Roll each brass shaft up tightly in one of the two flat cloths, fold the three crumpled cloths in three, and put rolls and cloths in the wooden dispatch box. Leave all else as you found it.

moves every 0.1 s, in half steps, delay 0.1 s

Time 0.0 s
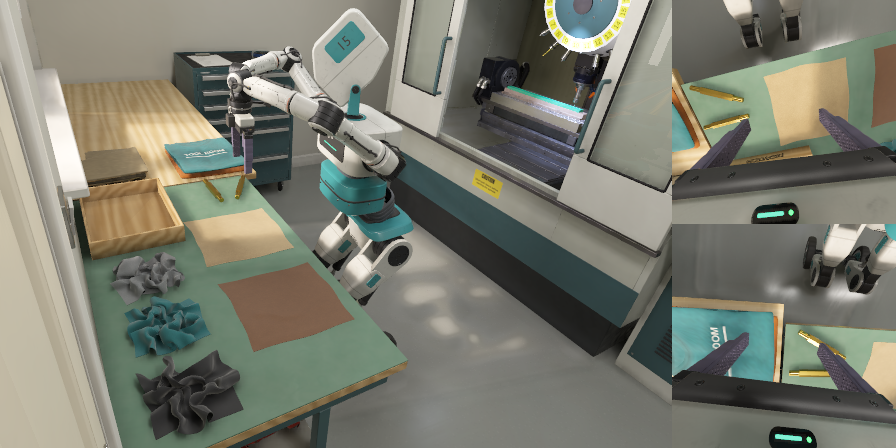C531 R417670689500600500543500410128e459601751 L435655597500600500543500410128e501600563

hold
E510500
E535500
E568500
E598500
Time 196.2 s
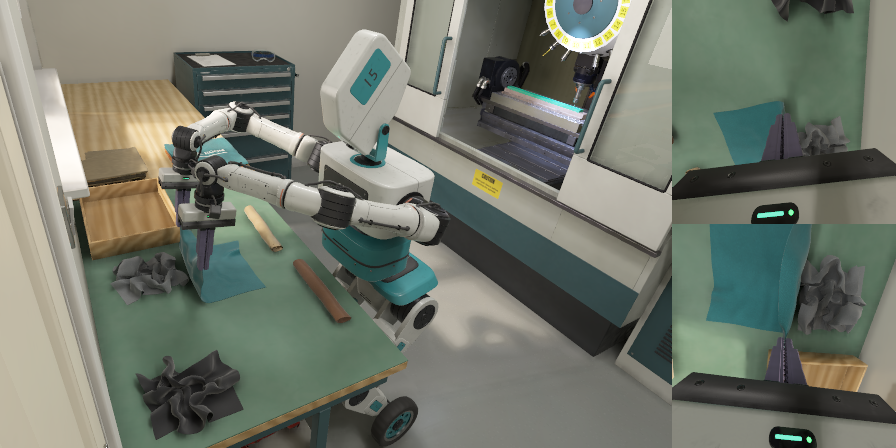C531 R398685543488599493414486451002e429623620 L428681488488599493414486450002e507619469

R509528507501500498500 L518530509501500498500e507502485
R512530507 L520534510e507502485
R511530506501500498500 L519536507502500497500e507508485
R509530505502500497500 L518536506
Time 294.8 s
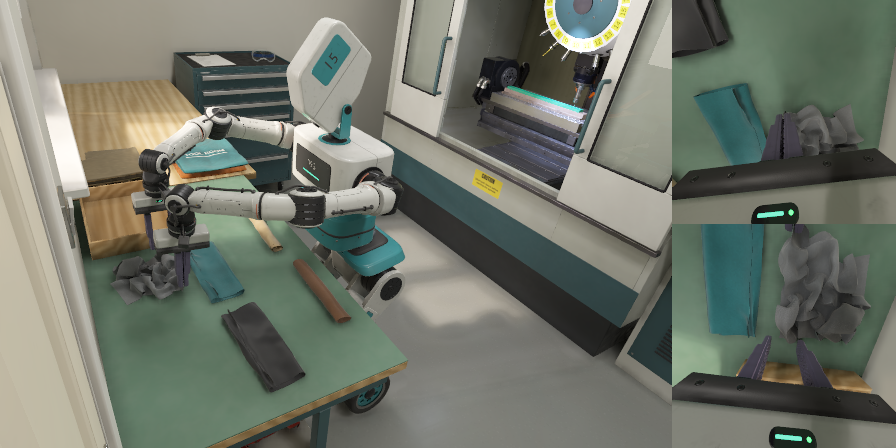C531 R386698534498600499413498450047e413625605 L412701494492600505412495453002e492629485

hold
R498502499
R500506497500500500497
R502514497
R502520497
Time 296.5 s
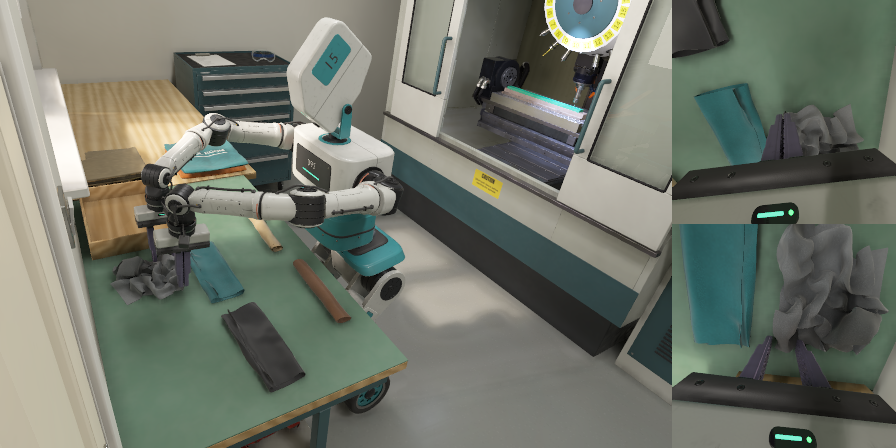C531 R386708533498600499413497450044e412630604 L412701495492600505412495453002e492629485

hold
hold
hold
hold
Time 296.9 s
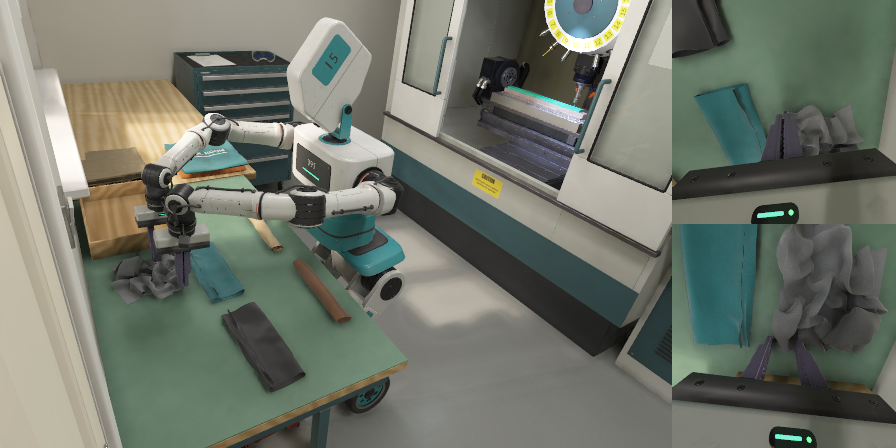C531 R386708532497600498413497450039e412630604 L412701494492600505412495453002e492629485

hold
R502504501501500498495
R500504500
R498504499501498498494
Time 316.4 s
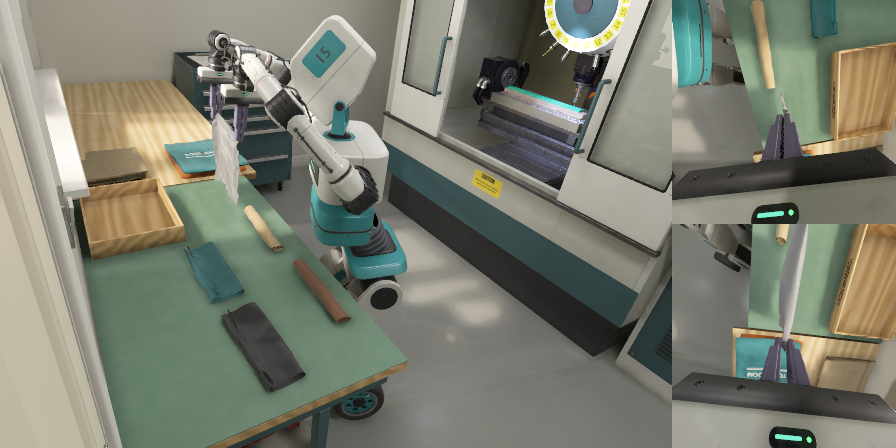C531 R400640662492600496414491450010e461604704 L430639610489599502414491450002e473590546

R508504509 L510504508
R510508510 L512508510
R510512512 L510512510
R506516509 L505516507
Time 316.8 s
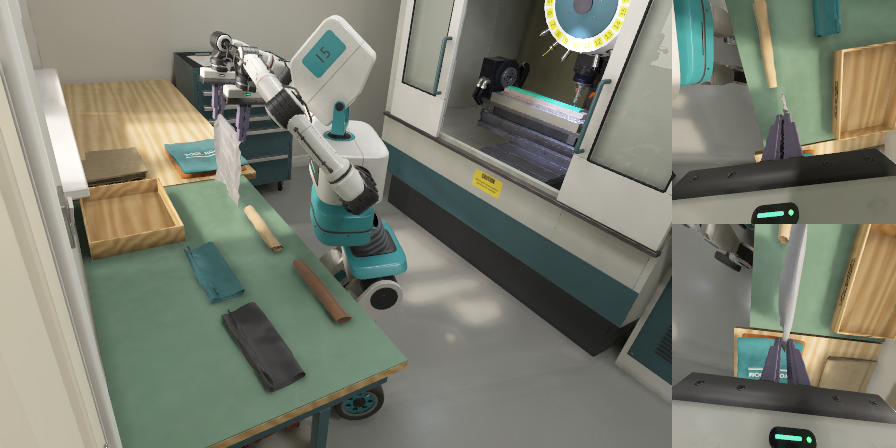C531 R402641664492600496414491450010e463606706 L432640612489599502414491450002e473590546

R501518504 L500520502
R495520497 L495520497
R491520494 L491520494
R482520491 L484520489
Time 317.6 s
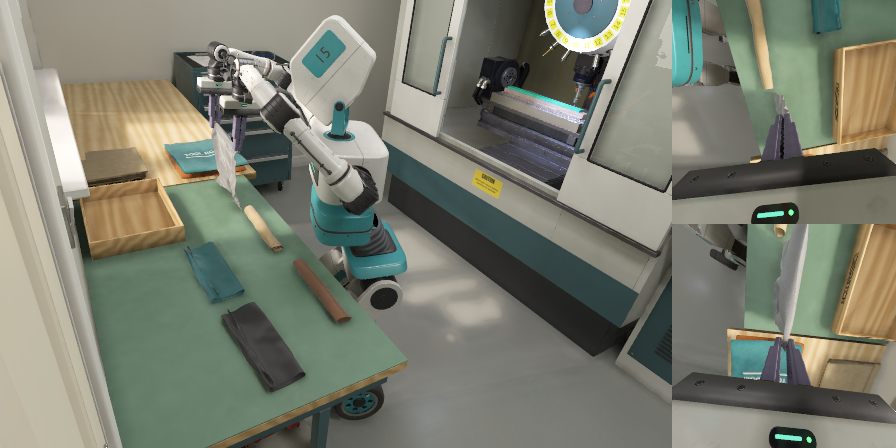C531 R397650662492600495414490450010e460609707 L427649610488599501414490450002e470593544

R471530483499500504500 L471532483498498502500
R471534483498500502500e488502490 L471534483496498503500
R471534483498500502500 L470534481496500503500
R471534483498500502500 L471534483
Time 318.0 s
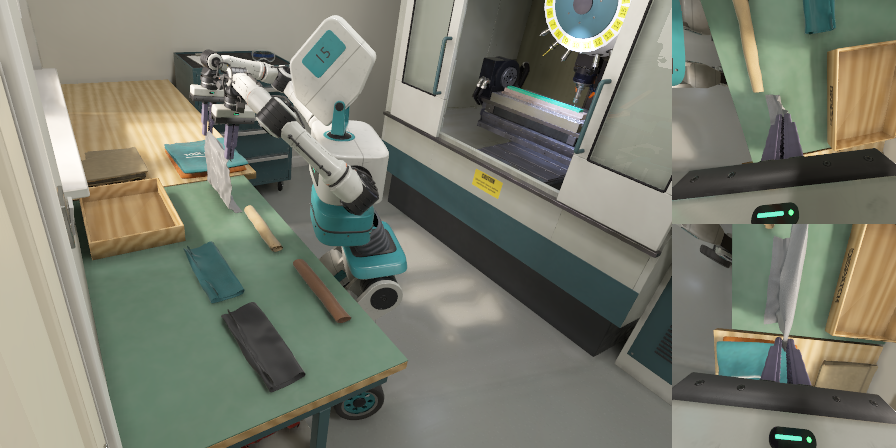C531 R391657658490599494414488450010e457610704 L421656607487599499414488450002e468596543

R471534483498500502500 L471534483498500502500
R471536483 L471534483
R471534485 L471534483498500500500
R471534483500500502500 L471534483
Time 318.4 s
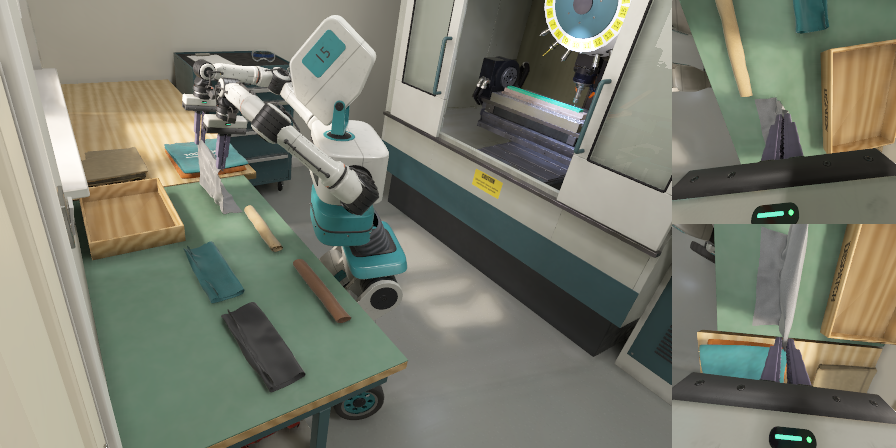C531 R384665654489599493414487450010e453612701 L414664603485599498414486450002e464600541

R471534483 L471534483e490516500
R471534483 L471534483e491514497
R469532483 L471534483498500500500
R469532485 L471534483
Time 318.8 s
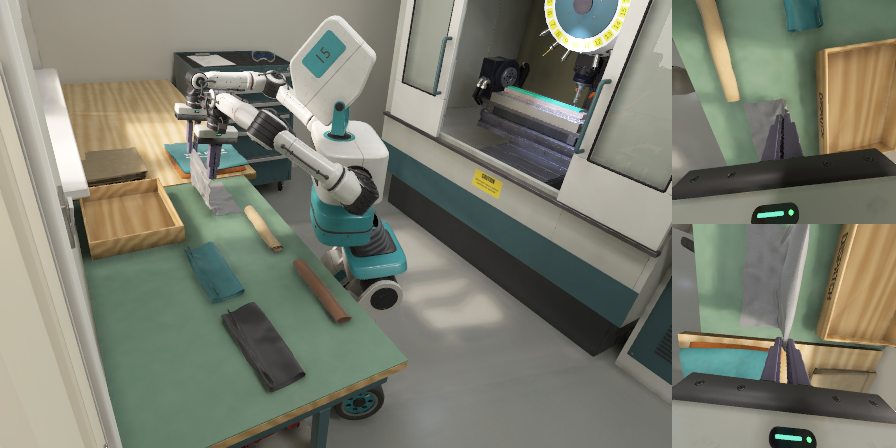C531 R378673651488599493414487450010e448614696 L408672599486599497414486450002e462604540

R473532485 L473532485
R477528486 L475526486
R482522489 L482522489
R486514492 L488514492500498500500
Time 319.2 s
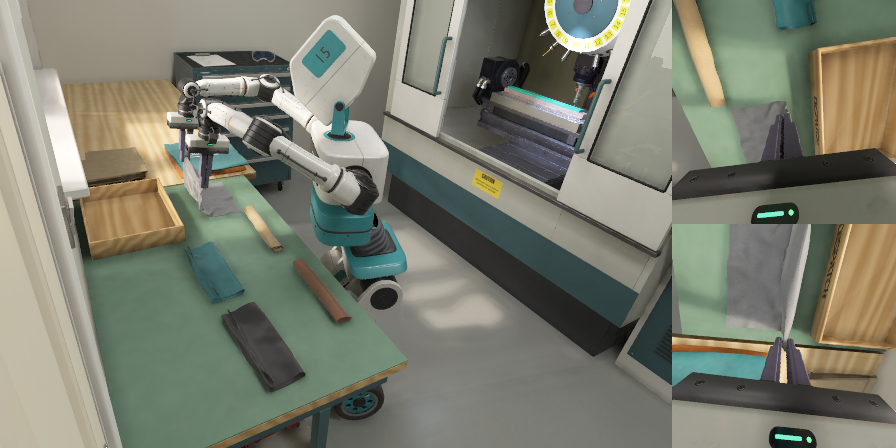C531 R371680647488599493414487450010e443617691 L401679595486599496414486451002e459609540

R491508495 L493508495
hold
hold
L500500500
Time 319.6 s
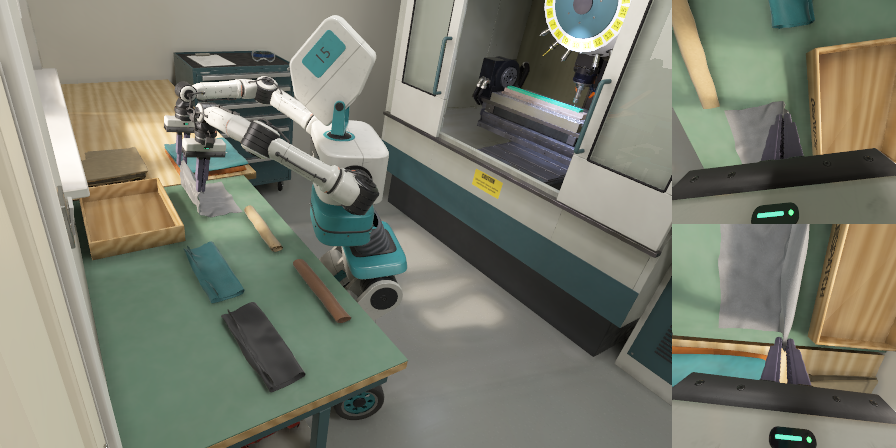C531 R369682646488599493414486450010e442618689 L400681594486599496415486450002e458611540

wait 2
R498502498 L498502498
R493504497 L493504497
R488510492 L486510492
R484516489 L482516489
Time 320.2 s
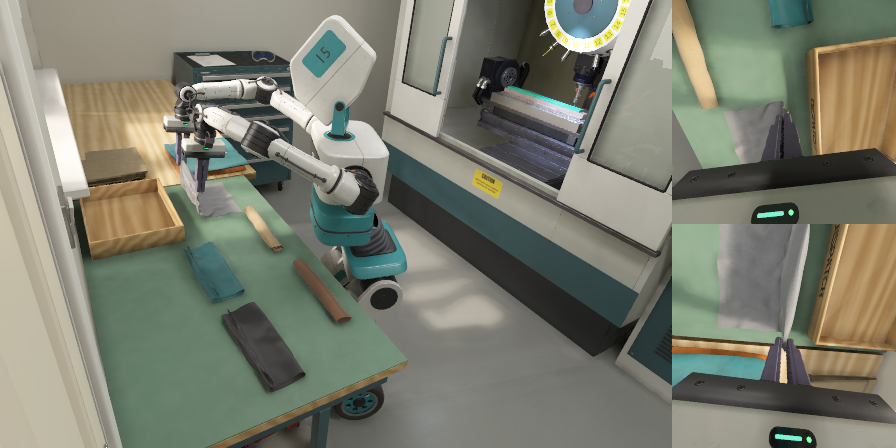C531 R369682646488599493414486450010e441619689 L399681594486599496415486450002e458611540

R480522489 L482522489500500498500
R482526491502500498500 L482526489
R489530494 L488532492502500498500
R498532498504500497500 L495534497503500495500e494516501
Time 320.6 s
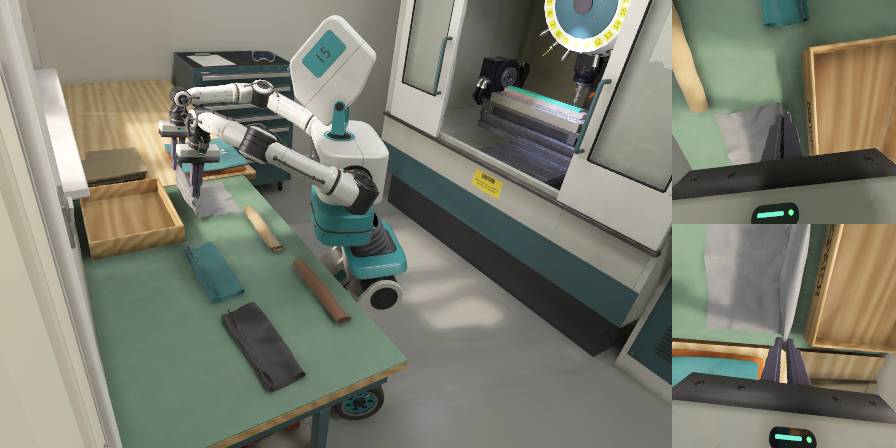C531 R365687644489599494414487450010e438621684 L395686592487599496414487450002e456615540

R503532504503500495500 L500534502503500493500
R505530505503500493500e494506489 L505530505501500492500
R511526506503500493500 L511528506501500492500
R516522507505500493500 L516524507501500494500
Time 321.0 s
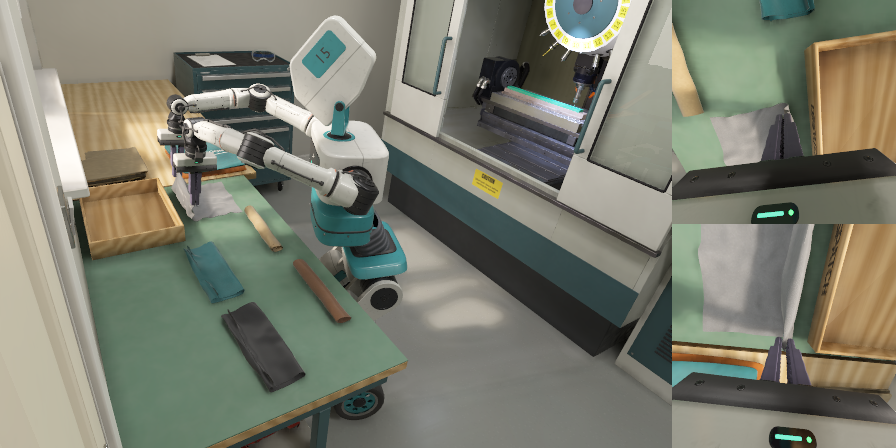C531 R365694644493600496414492450010e437624682 L395693592492600498414492450002e454620541

R521520513 L518520509501500494500
R521516513503502495500 L518518511501500494500
R514516510503500495500 L516518509501500496500
R509520506503500495500 L511520504501500496500
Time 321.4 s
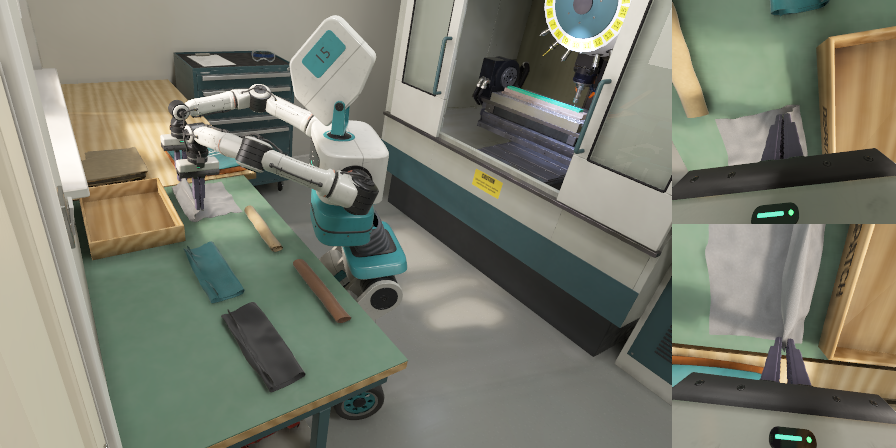C531 R369698646497600499413496450010e437625683 L398698594497600499413497450002e453623542

R505520503501500496500 L504522501503500495500
R502518502 L500520502
R500516498 L498516498
R496514499 L498512498
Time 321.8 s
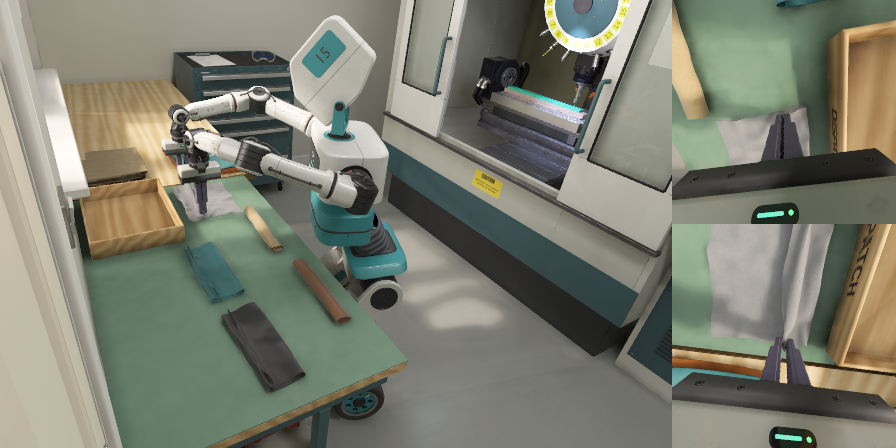C531 R371703647500600500414500450010e436627683 L400703595500600500413500450002e452625541

R493510497 L497510496
R495506497 L495508497
R497504496 L495504497
R498502498
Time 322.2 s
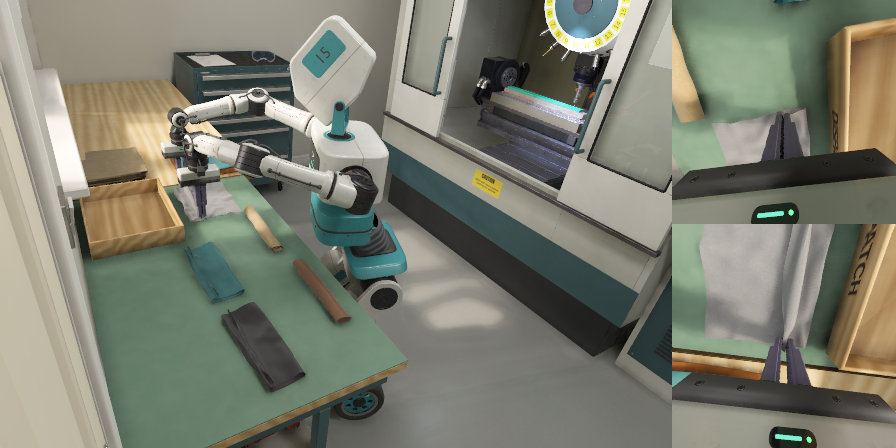C531 R370705646500600500413499450010e436628682 L399705594500600500413500450002e452627541

hold
hold
R498496500500500500510 L500500500500500500511
R500492500500500500514 L500496500500500500521
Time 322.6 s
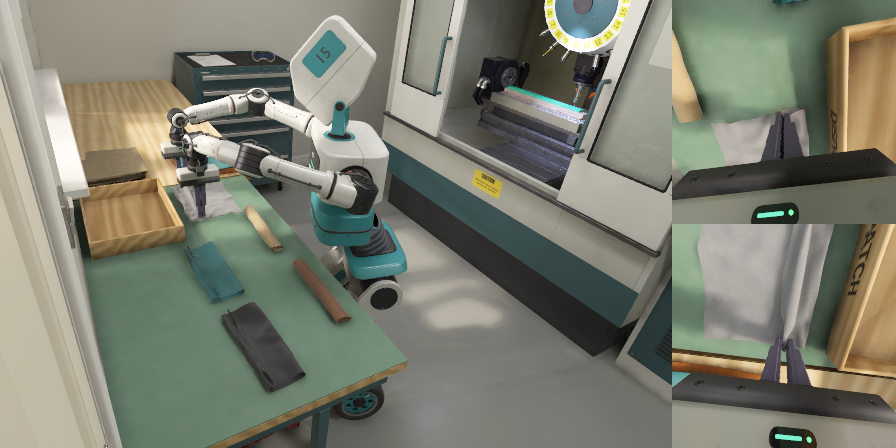C531 R369705646500600500414499450010e435628682 L399705594500600500413500450002e452627542

R504492501 L502494502
R507494505500500500525 L507494505500498500533
R509494506 L511494506
R511494506500500498512 L511494506500500500522
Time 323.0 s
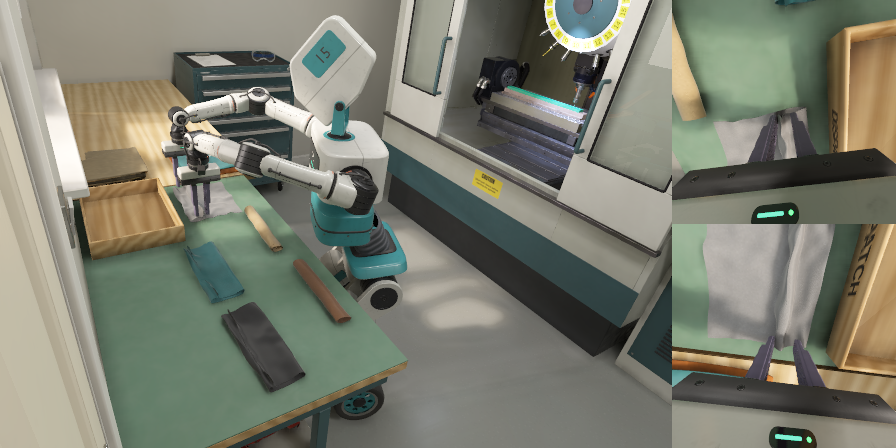C531 R370704647499600500414499450035e436627683 L400704594500600500414500450035e452626541

R511496506 L509494506
R509496506 L509496506e503488504
R509496506 L511496506
R509496505 L509494505
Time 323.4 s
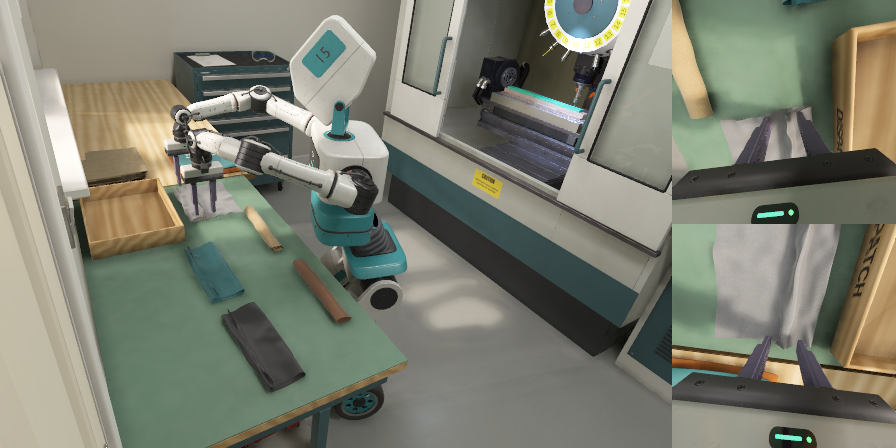C531 R373703648500600499414500450047e437626685 L402703596500600500413500450047e453624541

R505496503 L505496503
hold
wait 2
R500498500 L500498500
R500494500 L500494500
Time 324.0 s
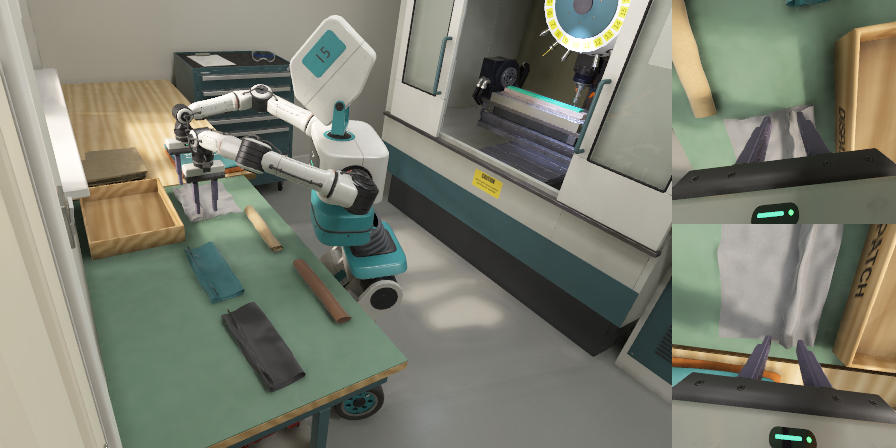C531 R374702649500600499414500450047e438626687 L403702596500600500414500450047e453623541

R502484500 L502486500
R502478500 L502480500
R505474503 L505476503
R509474506 L509472506
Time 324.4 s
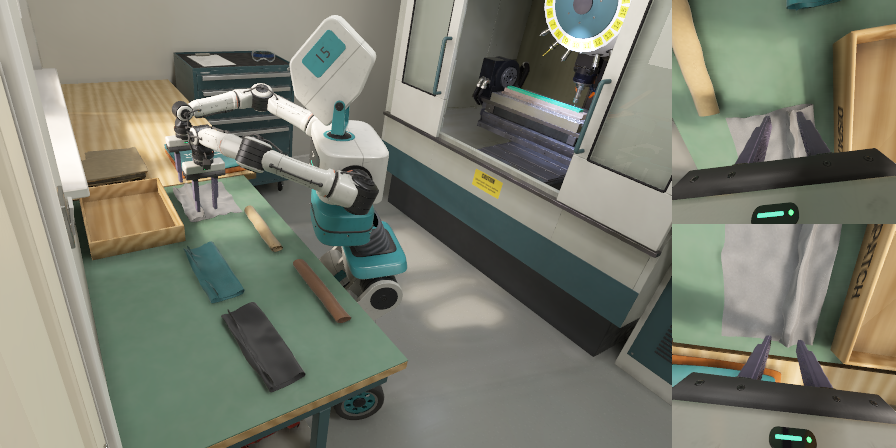C531 R374699649500600499414500450047e438624687 L403699596500600500413500450047e453622541

R521478513 L522476512
R532484519 L531482517
R538490522 L536488522
R541496523 L539494524e507480505
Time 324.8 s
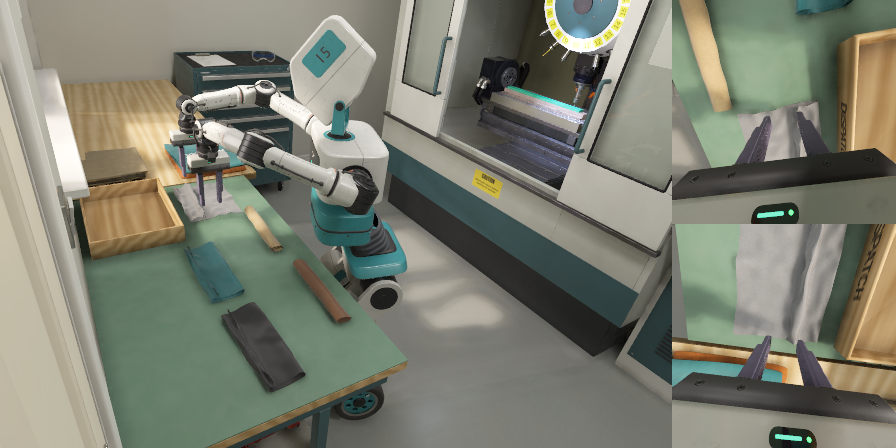C531 R378694651500600499414500450047e442622692 L408694599499600500413500450047e455618540

R541500525500500500500 L541500523e507482507
R543504527500498500500e534494541 L543504525e505486507
R545508526500498500500 L541508527500500500500
R543510525500498500500 L539508526498500500500
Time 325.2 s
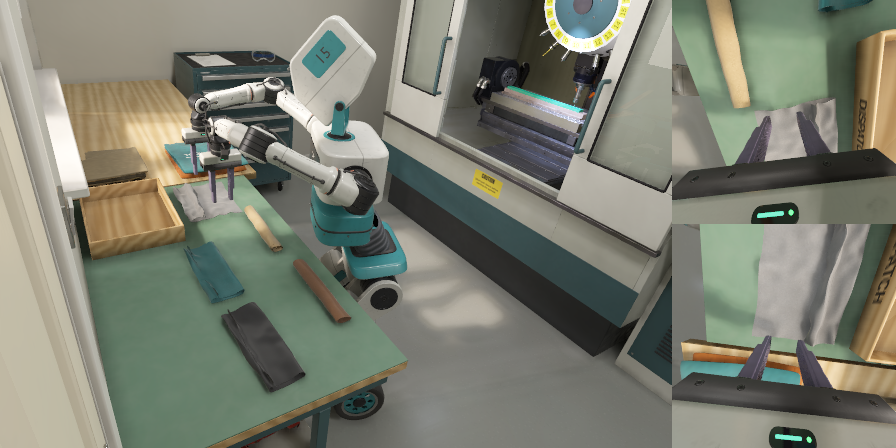C531 R388694657499600499414499449047e449621701 L417694604499600500414499450047e456614541

R537512524500498500500 L535512524
R532512521498496500500 L530512519500500502500
R523508514 L521510513
R514504508 L512506508500500500500
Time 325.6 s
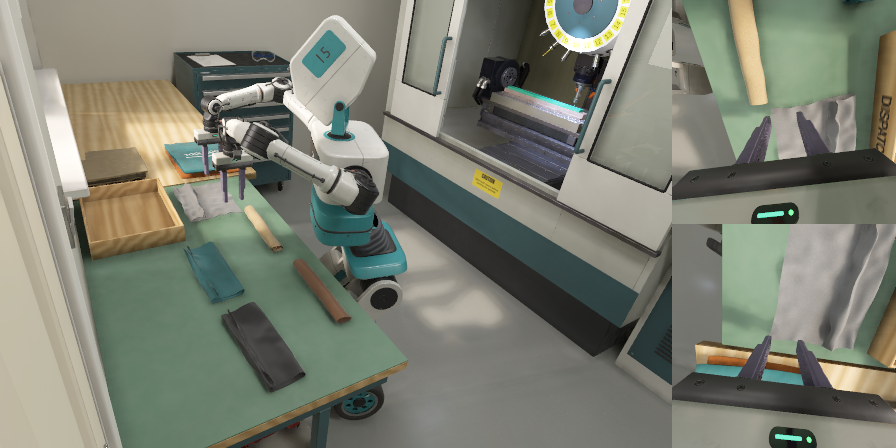C531 R396696662498600499415498447047e456623710 L425696610498600499414498450047e457613543

R505504503 L505504503
hold
R500500500
hold
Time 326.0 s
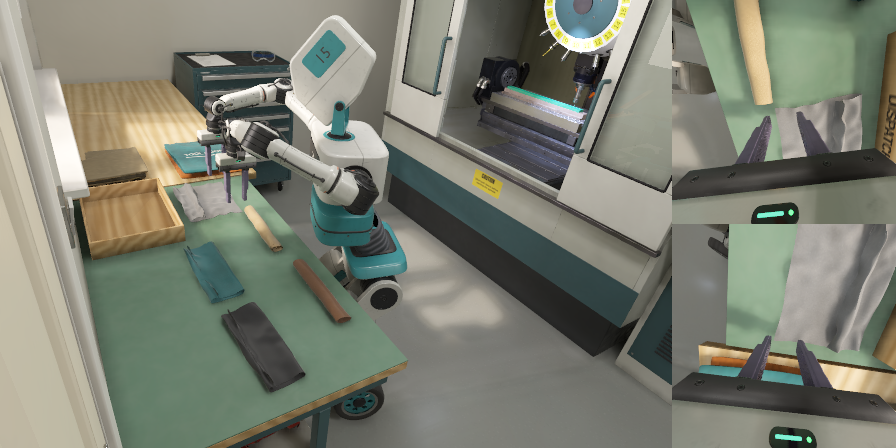C531 R398697663499600499415498447047e457624712 L426697611498600499414498450047e457613544

R500500498
R497500494 L496500499
R492500489500500500497 L487500496500500500497
R484500480 L477500494
R479500471502502500500 L468500491502500500500
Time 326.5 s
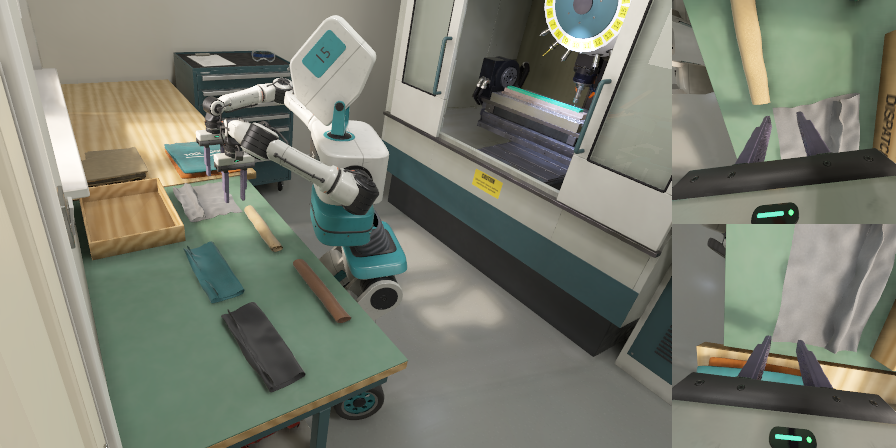C531 R397697661499600499415498447047e456623710 L424697610498600499414498450047e457614544

R473500464 L459500489502500500496e496510501
R468500459500502500497 L453500488502500502494e497508505
R468500459 L453500488
R468500459500502500500 L453500488502500500500
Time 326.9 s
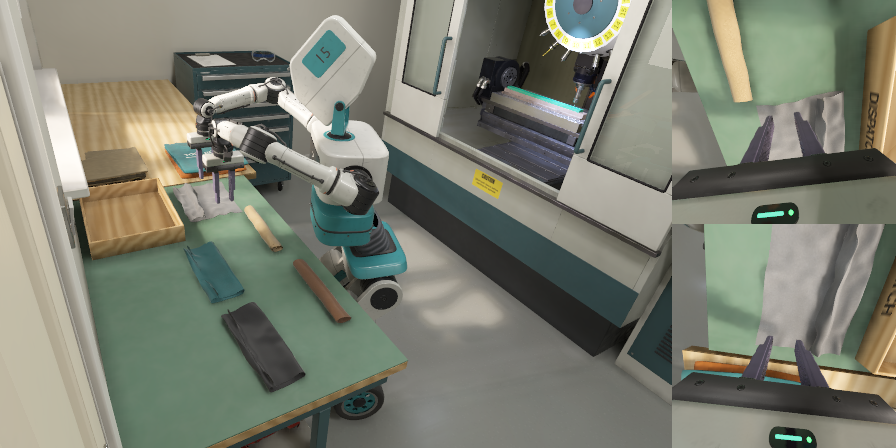C531 R390697653499600499414499448041e449622703 L415697608498600501413499450038e456616544

R466500459 L451500486
R466502459500502500496 L451502486502500502495
R466502459500502500500 L451502486
R467500461 L455502486
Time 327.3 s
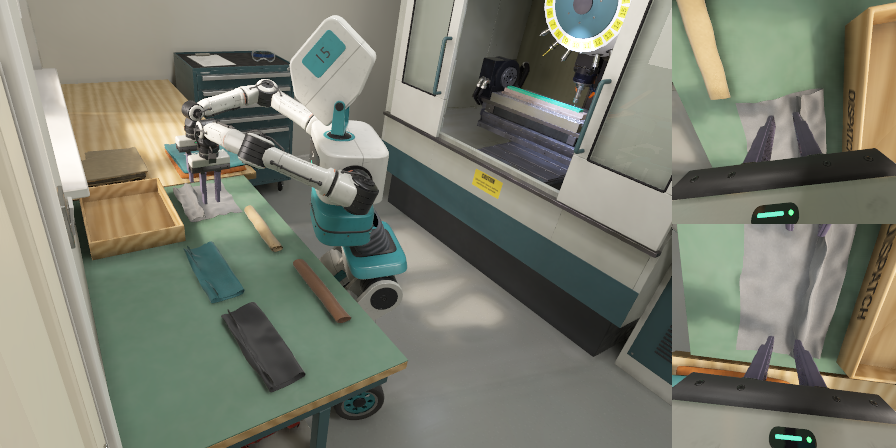C531 R383697644500600500414500450037e442622692 L404697605499600502413500450033e454621546

R468504469 L461504487
R474510478 L471510487
R481518487 L480516491
R489522494e494504487 L489522494
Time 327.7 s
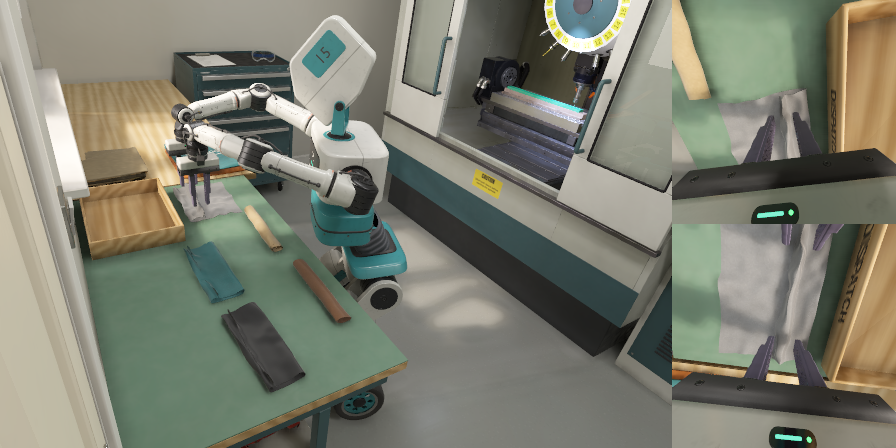C531 R377699638500600500414500450037e437623683 L397699602499600502413500450033e453626549

R491522497 L491520495
R491518495 L491518495502500500500
R491516495 L491514495
R491512495 L491510495
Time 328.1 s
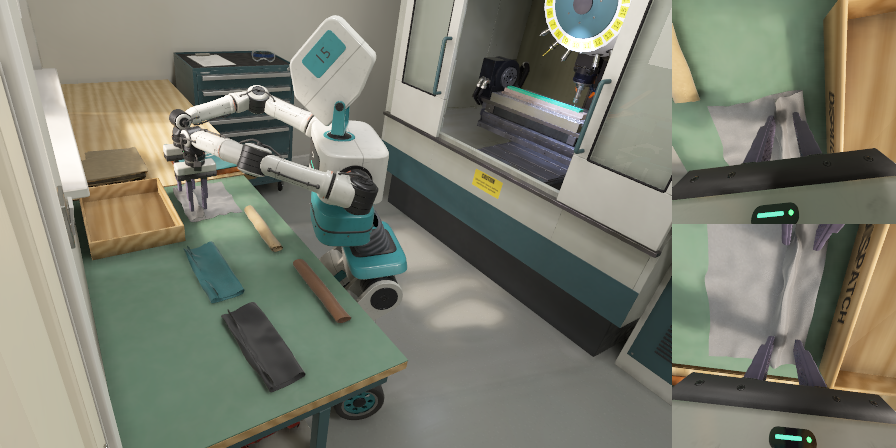C531 R375704637500600500414500450037e436625680 L395703601499600503413500450033e452630550

R493508495 L491508495
R495508497 L493508495
R496508499 L493508497
R496508499 L496508499
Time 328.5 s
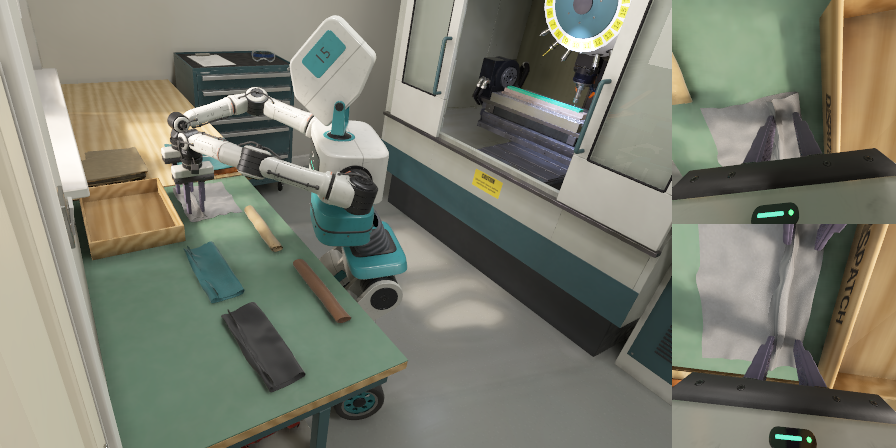C531 R373706636500600500414500450037e435627678 L393705599499600503413500450033e452632550

R498508498 L498508498
R498508498 L498508498e500500502
R500506500 L498508498e501498504
R500504500 L498506500
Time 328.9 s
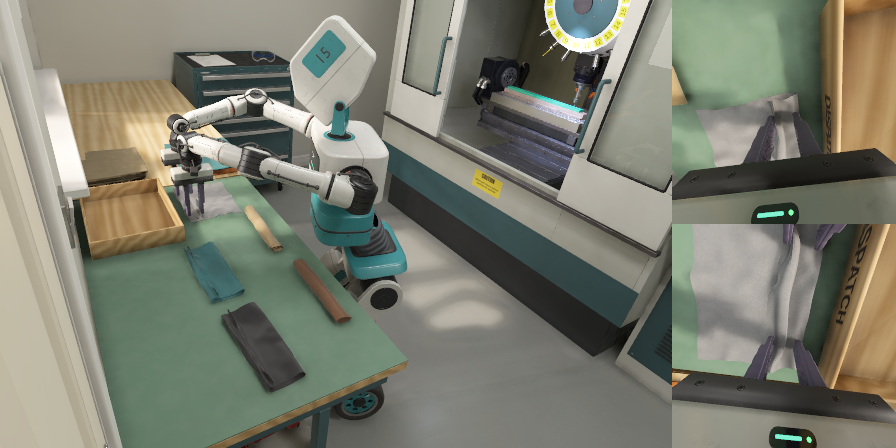C531 R373707635500600500414500450037e434628678 L392707599499600503413500450033e452633551

R500504500 L498504500
L500504500
hold
hold
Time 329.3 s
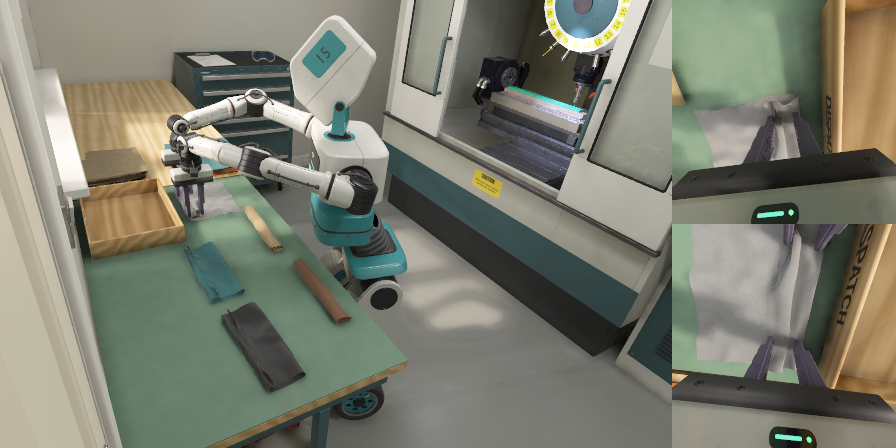C531 R373708635500600500414500450037e434628678 L392708599498600503413500450033e452633551

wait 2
R500502502500500500503 L502502500500500500504
R502502502500500500507 L502502502500500500509
R504500501 L505502503
R505502503500502500507 L505502503500500500504
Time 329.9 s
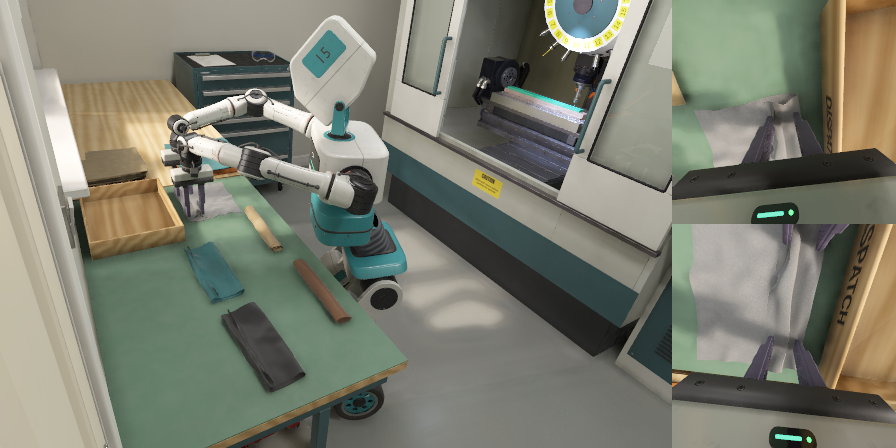C531 R373708636500600500414500450040e434628678 L392708599498600503413500450042e452633551

R503502504 L505502503
R503500504500500500504 L507502505500500500505
L507502505
R502502502500500500504 L505502503500500500505
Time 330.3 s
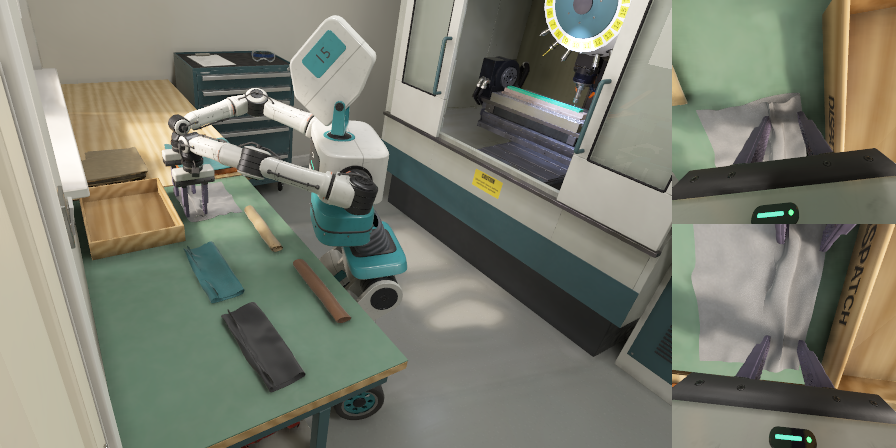C531 R374708636500600500413500450050e435628679 L393708600498600503413500450051e452632550

R502502502 L505502503
R504502501500500500503 L505502505500500500505
R505502503 L505502505
R503500504500500498504 L507502505500500500505
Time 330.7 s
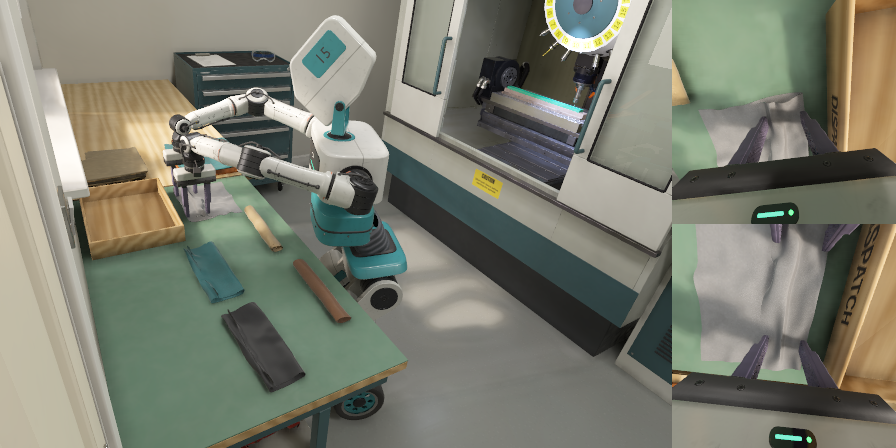C531 R374708636500600500413500450057e435627680 L394708600498600503414500450060e452632550

R502502502
R502502500 L505502503
R502500502
hold
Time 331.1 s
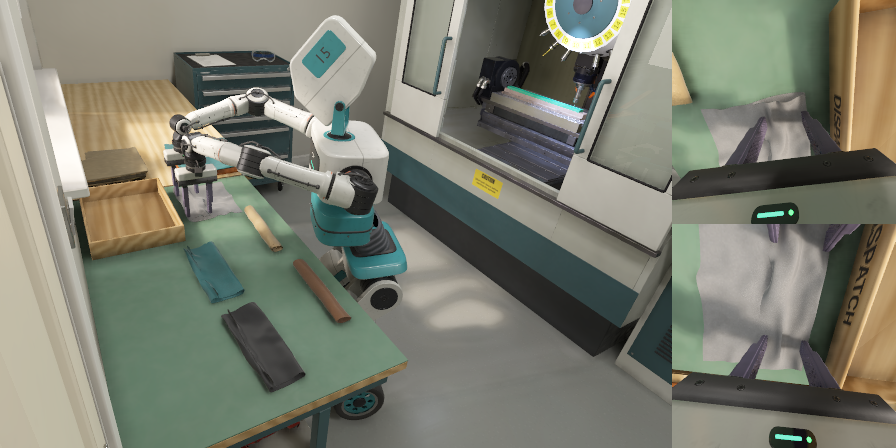C531 R375708637500600500413500450060e435627680 L395708601498600503414500450065e452631549

hold
hold
R500500500 L500500502
R500496500 L500498502
R500492500 L500492502
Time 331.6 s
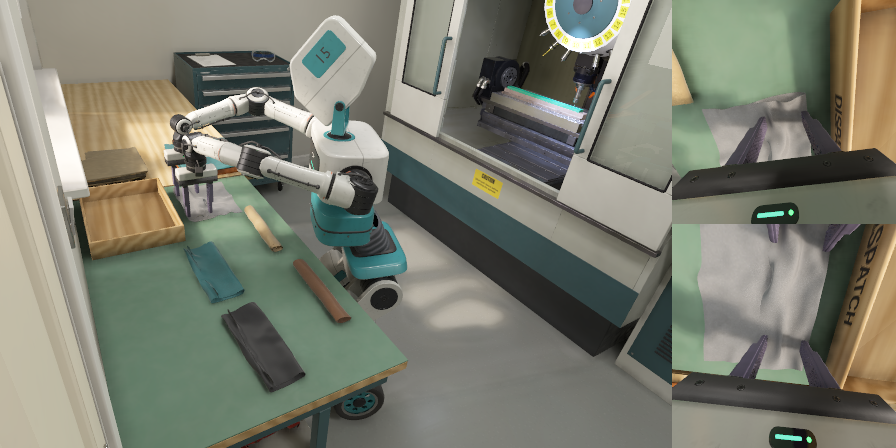C531 R375708637500600500413500450061e435627680 L395708601498600503414500450065e452631549

R500488500 L500486502
R502482502 L502482500
R505480503500500502497 L506480501500500500497
R510478512500500502497 L517478503
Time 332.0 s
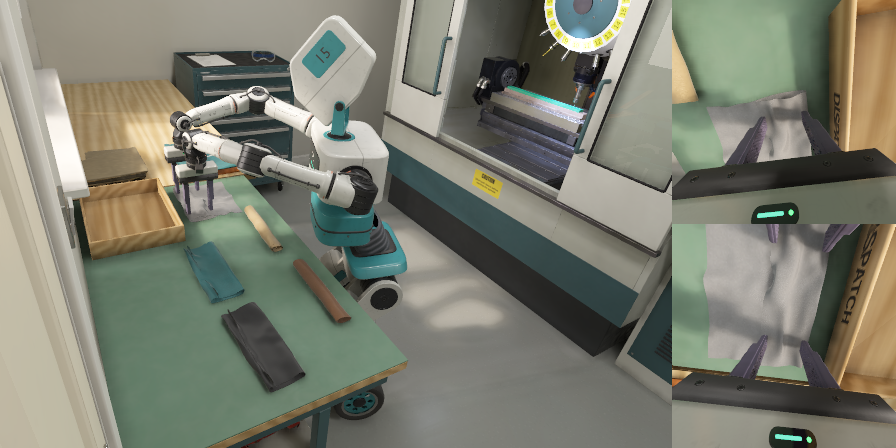C531 R376704637500600500413500450061e436626681 L396704601498600503414500450065e452630549

R516474523500500500500 L527476505500500500494
R521476529 L534476508
R524482530500500498497 L536480508500500500497e507468484
R526490534 L540490509e506470489
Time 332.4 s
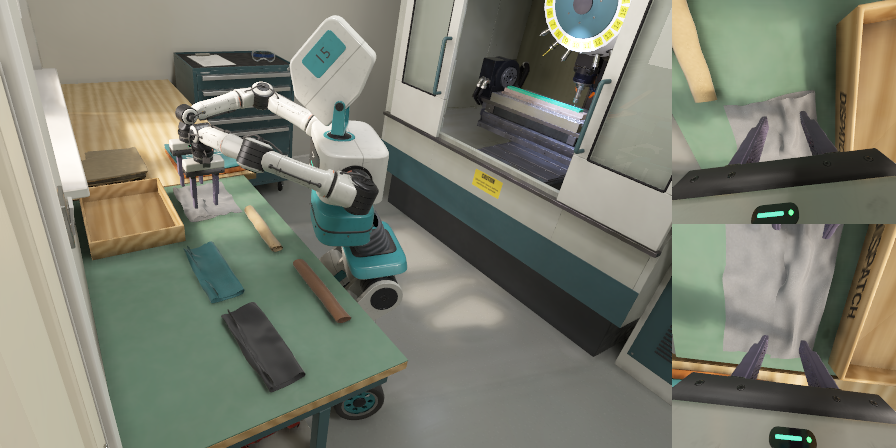C531 R380699642499600500413499450055e439623687 L402699603498600503414500450056e453624545

R529496536 L543496511500500498497
R531500535500498500500 L543500513
R531502535500498500496 L541502513
R533504535 L541504513498500498500
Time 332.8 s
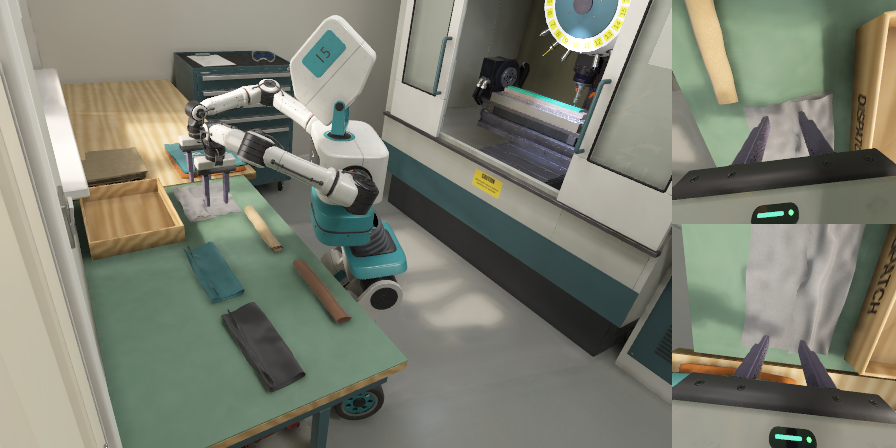C531 R386698650499600499414499449050e444622696 L411699605498600503414500450053e454619542

R533506535500498500500 L541506513496500499496
R530508533e529500536 L541508515
R530510531500498500497 L539510515498500500500
R528512530500498500500 L535512512e506488511
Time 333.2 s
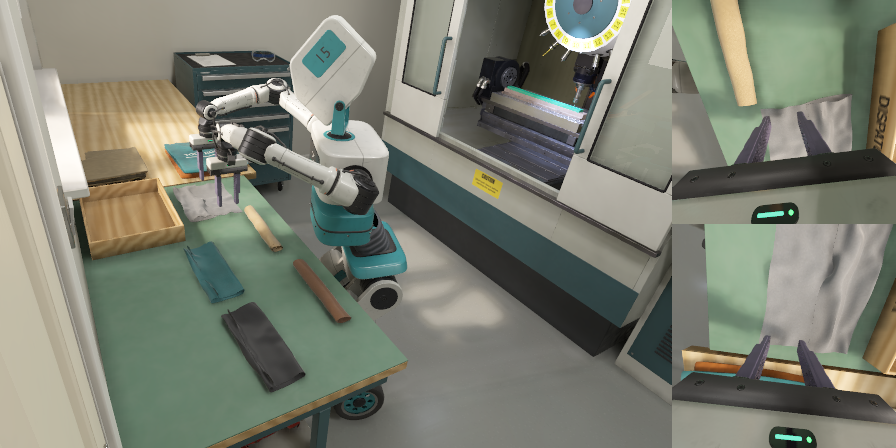C531 R393700658499600499414498448048e451623705 L420700608498600501414499450049e455617542

R525512526500498500500 L528512511498500498500
R517508517500498500500 L520508509
R510506510 L513504504
hold
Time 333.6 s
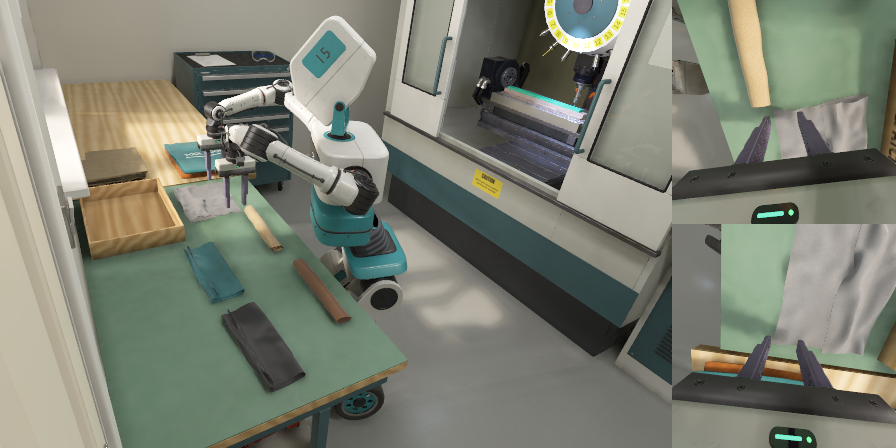C531 R398702663498600499415498447048e456625711 L426702611498600499414498450049e456615545

L500502500
hold
hold
R500502500
R502504500500498500500 L502504500498502500500
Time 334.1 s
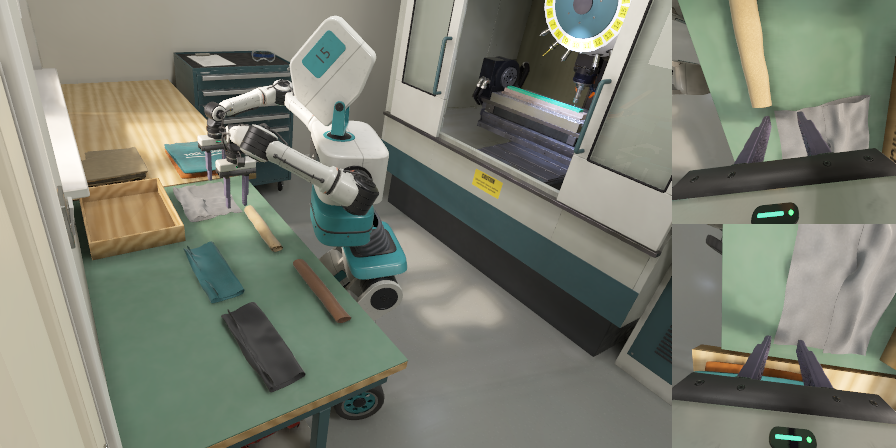C531 R398702663498600499415498447048e456625712 L426702611498600499414498450049e456615544

R502508500 L502508502
R502512502500498500500 L502512502500502500500
R504516501500496500500 L502514500502504500500
R504516501 L502516500500504500500
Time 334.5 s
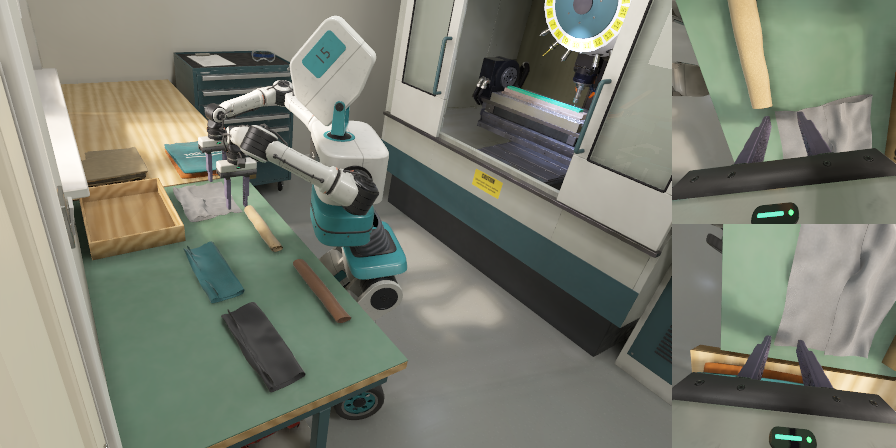C531 R398704663498600499416498446048e456626712 L427704611498600499413498451049e456616545

R502514502500498500500 L500516502500502500500
R502514502 L500514502
R500510500 L500510500
R500506498 L500506500
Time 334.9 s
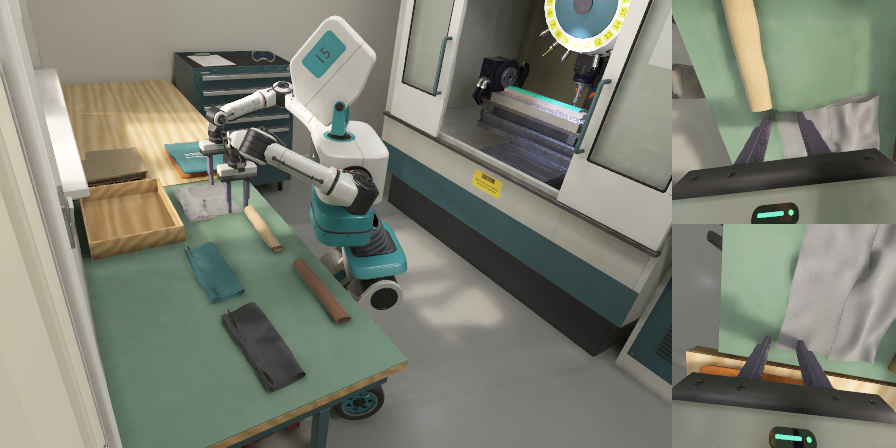C531 R399708663499600499417498444048e456627712 L427707611498600499412498453049e455618545

L500504500
R500502500
hold
R500502500500498500494 L500504500500502500493
hold
